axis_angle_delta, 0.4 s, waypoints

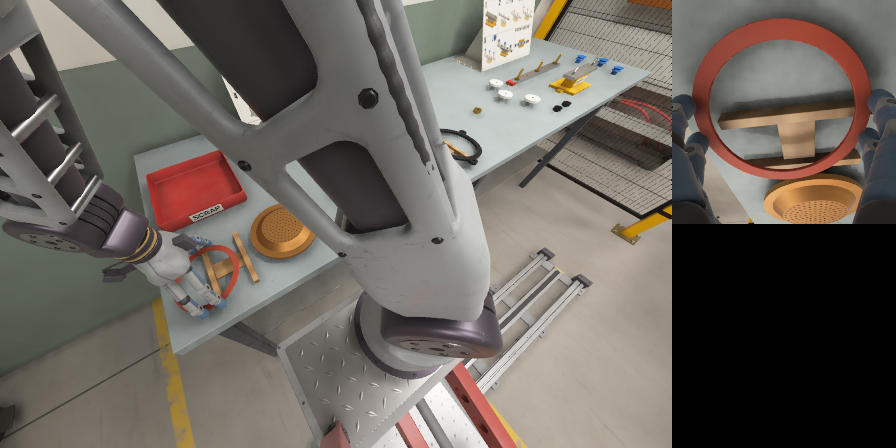R 597 286 28, 0 -17 -99, 100 -9 2, 126, tips 19 -79 143, 18 76 145, -18 76 146, -18 -78 145. Base. Camera 283 151 490, 48 -31 -82, -54 -84 0

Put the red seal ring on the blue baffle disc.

position: 0.3 -2.7 6.6; rotation: 0.54 -0.13 -0.83 2.8; gripper: 12.5; thumb: 0.0 0.7 0.3; index: 0.0 -1.6 0.5; middle: 0.0 -1.5 0.5; ring: 0.0 1.8 0.6
